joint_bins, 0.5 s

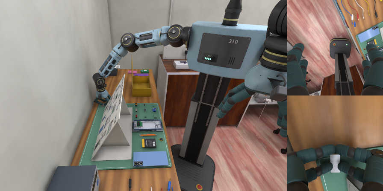R joints 32 81 -87 56 -69 45 36, 229 -669 3, -13 -5 -99, -37 93 0, 0, tips 19 -6 109, 19 7 109, -19 12 110, -19 -12 110. L joints 113 21 -98 68 -70 98 -43, 543 108 431, 0 0 -100, 0 -100 0, 112, tips 19 66 131, 19 -66 131, -19 -66 131, -19 66 131. Torso joints 857. Base. Camera 922 7 676, -75 -38 -54, -46 89 2

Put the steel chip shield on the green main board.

137 190 139 204 105 141 144 0 128 128 128 128 128 128 128 128 128 128 128 128 128 129 128 129 128 128 128 255 128 128 128 128 128 128 128 128 128 128 128 128 128 128 128 128
